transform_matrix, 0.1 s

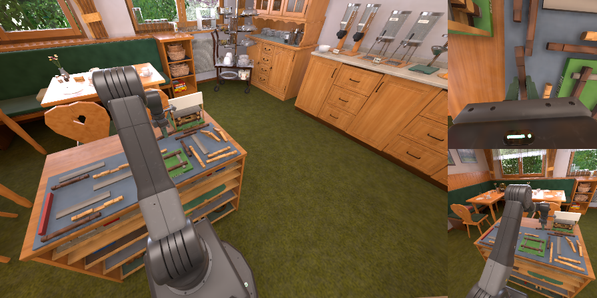R 685 -132 825, 0 0 -100, -99 -16 0, 15. Base. Camera -98 -44 1402, 61 -38 -70, -53 -85 0
matrix: 0.160 -0.987 0.001 0.685 -0.987 -0.160 -0.004 -0.132 0.004 0.000 -1.000 0.825; gripper: 0.015
base: 0.000 0.000 0.000

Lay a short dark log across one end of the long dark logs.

matrix: 0.321 -0.947 0.000 0.663 -0.947 -0.321 -0.003 -0.118 0.003 0.001 -1.000 0.834; gripper: 0.009
